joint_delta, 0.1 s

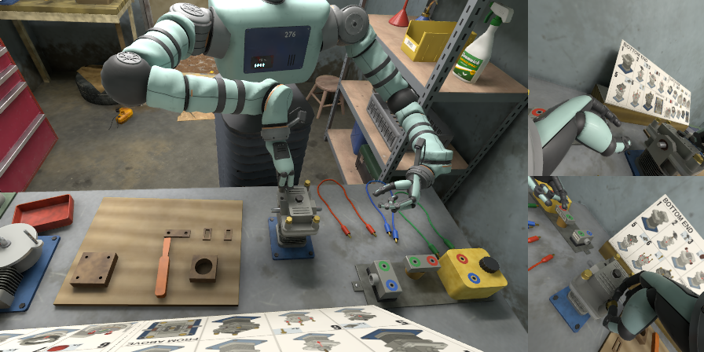R joints 90 51 -86 126 80 -101 136, 440 -83 160, -2 1 -100, 100 -7 -2, 1, tips 15 29 89, 18 49 92, 6 37 57. L joints 33 43 -25 85 131 -50 23, 542 135 157, -20 -95 -26, -98 21 0, 12, tips 13 -22 104, 13 -56 105, 5 -37 62. Torso joints 261. Base. Camera 871 -292 678, -65 24 -72, 29 96 6

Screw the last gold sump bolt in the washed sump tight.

R586428434455657374787499t500500500i501499500m500500501 L501503500505499502504501t500500500i500500500m500500500 T498 B500500500
